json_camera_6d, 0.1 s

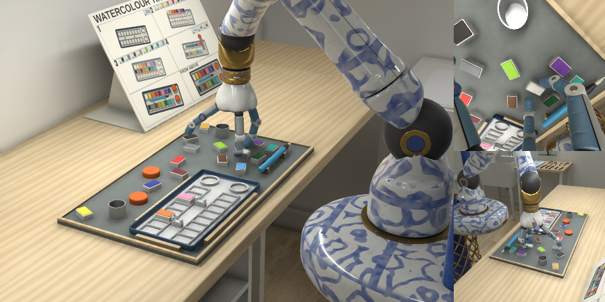R 20 -12 1641, 0 91 42, 92 16 -35, 96, tips 0 -112 126, 24 14 147, -25 14 147. Base. Camera 716, 0 -91 -42
{"arm": {"position": [0.020, -0.012, 1.641], "rotation": [0.385, -0.389, 0.837, 0.923, 0.160, -0.351], "gripper": 0.096, "thumb": [0.000, -0.112, 0.126], "index": [0.024, 0.014, 0.147], "middle": [-0.025, 0.014, 0.147]}, "base": [0.000, 0.000, 0.000]}

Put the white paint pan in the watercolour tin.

{"arm": {"position": [0.021, -0.008, 1.643], "rotation": [0.385, -0.390, 0.836, 0.923, 0.161, -0.350], "gripper": 0.096, "thumb": [0.000, -0.112, 0.126], "index": [0.024, 0.014, 0.147], "middle": [-0.025, 0.014, 0.147]}, "base": [0.000, 0.000, 0.000]}
